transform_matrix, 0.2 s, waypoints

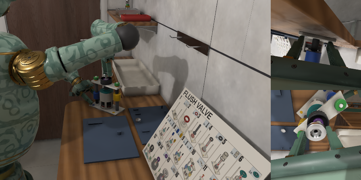R 485 -227 203, 10 -7 -99, 55 83 0, 47. L 494 -134 22, -9 -86 -51, 99 -10 0, 55. Base. Camera -426 -845 594, 82 41 -40, 46 -89 3
right matrix: -0.826 0.553 0.104 0.485 0.549 0.833 -0.072 -0.227 -0.127 -0.003 -0.992 0.203; gripper: 0.047
left matrix: 0.053 0.995 -0.087 0.494 0.505 -0.102 -0.857 -0.134 -0.861 0.001 -0.508 0.022; gripper: 0.055
base: 0.000 0.000 0.000

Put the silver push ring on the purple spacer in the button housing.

right matrix: -0.827 0.552 0.102 0.486 0.548 0.834 -0.067 -0.219 -0.122 0.001 -0.992 0.200; gripper: 0.044
left matrix: 0.052 0.995 -0.086 0.494 0.527 -0.101 -0.844 -0.133 -0.848 -0.001 -0.529 0.011
